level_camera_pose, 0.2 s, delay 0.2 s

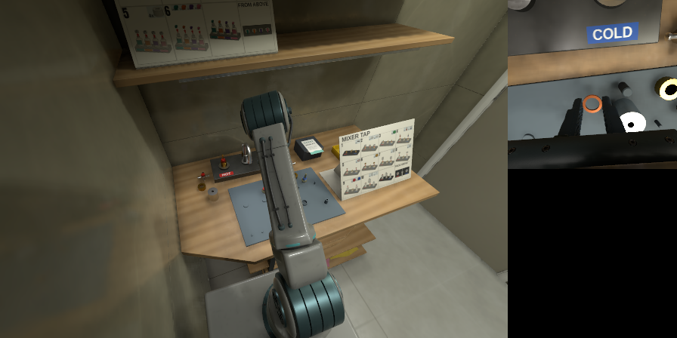R 75 704 646, 0 100 0, 96 0 29, 27. Base. Head -17 46. Camera 772, 0 72 70, 100 0 0
R519676411500600500596500529027 B500500500 E500500

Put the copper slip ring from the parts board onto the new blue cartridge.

R521661431500600500596500529024
